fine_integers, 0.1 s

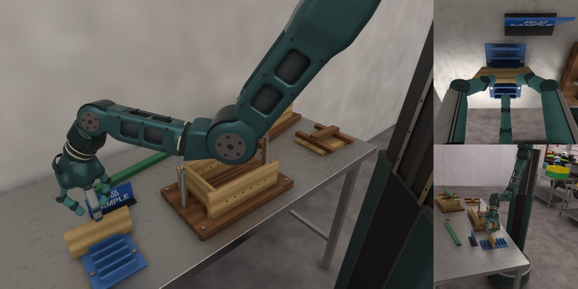R 582 -36 120, -1 -1 -100, -98 -20 1, 41, tips 0 -29 152, 25 15 153, -25 14 152. Base. Camera 247 418 573, 7 -86 -51, -100 -8 -2
58181,-3600,11993,24305,-19755,-27,4123,0,-2896,15240,2526,1458,15283,-2480,1432,15249,0,0,0

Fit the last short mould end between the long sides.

58218,-3641,11854,24376,-19834,-19,4096,0,-2887,15262,2506,1474,15288,-2455,1433,15247,-24,0,-1
